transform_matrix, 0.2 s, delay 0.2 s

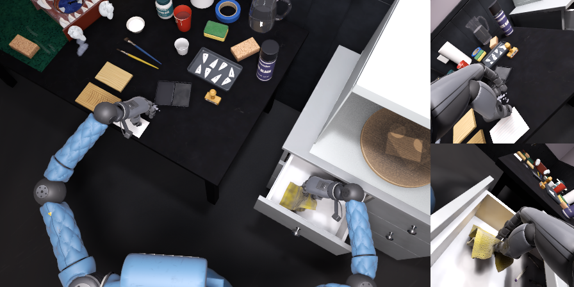R 579 -437 141, 0 0 -100, 42 91 0, 3, tips 16 34 124, 24 53 125, 6 53 126, -13 48 121. L 745 210 306, 0 0 -100, -82 58 0, 33, tips 17 -22 123, 26 -71 125, 6 -71 125, -15 -71 121. Camera 219 -129 1598, 34 5 -94, 13 -99 -1
right matrix: -0.906 0.423 0.003 0.579 0.423 0.906 0.000 -0.437 -0.003 0.001 -1.000 0.141; gripper: 0.003; thumb: 0.016 0.034 0.124; index: 0.024 0.053 0.125; middle: 0.006 0.053 0.126; ring: -0.013 0.048 0.121
left matrix: -0.576 -0.818 0.000 0.745 -0.818 0.576 0.002 0.210 -0.002 0.001 -1.000 0.306; gripper: 0.033; thumb: 0.017 -0.022 0.123; index: 0.026 -0.071 0.125; middle: 0.006 -0.071 0.125; ring: -0.015 -0.071 0.121

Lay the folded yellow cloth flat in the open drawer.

right matrix: -0.906 0.423 -0.012 0.561 0.423 0.906 -0.027 -0.478 0.000 -0.029 -1.000 0.092; gripper: 0.000; thumb: 0.022 0.075 0.104; index: 0.022 0.031 0.113; middle: 0.006 0.039 0.118
left matrix: -0.575 -0.818 0.000 0.745 -0.818 0.575 0.001 0.210 -0.001 0.001 -1.000 0.306; index: 0.026 -0.071 0.124; middle: 0.006 -0.071 0.124
